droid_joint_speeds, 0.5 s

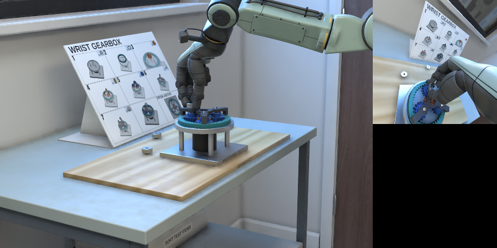R joints -28 -4 108 -30 -80 52, 508 127 143, 1 0 -100, 90 -43 1, 15, tips 19 39 148, 31 74 150, 8 72 150, -13 52 67. Torso joints 820. Camera -421 1288 451, 62 -75 -24, -78 -63 -2

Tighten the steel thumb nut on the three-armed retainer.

[-0.16, 0.40, -0.47, -0.29, -0.84, 1.26, 1.00, 0.000, 0.000, 0.000, 0.000, 0.000, 0.000, 0.000, 0.000, 0.000, 0.000, 0.000, 0.000, 0.000]
